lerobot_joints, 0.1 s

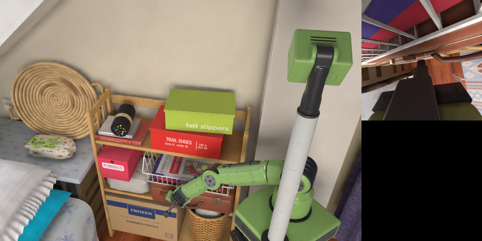R joints -30 110 16 40 34 -8 65, 538 202 490, 62 -12 -77, -64 -64 -42, 0. Torso joints 125. Camera -479 772 1819, 69 -42 -58, -52 -85 0
{"j1.pos": -30.3, "j2.pos": 110.1, "j3.pos": 16.1, "j4.pos": 39.8, "j5.pos": 34.4, "j6.pos": -7.7, "j7.pos": 65.5, "grip.pos": 0, "t1.pos": 125.3}

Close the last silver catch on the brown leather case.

{"j1.pos": -29.5, "j2.pos": 110.1, "j3.pos": 15.6, "j4.pos": 39.4, "j5.pos": 33.5, "j6.pos": -7.5, "j7.pos": 64.8, "grip.pos": 0, "t1.pos": 125.4}
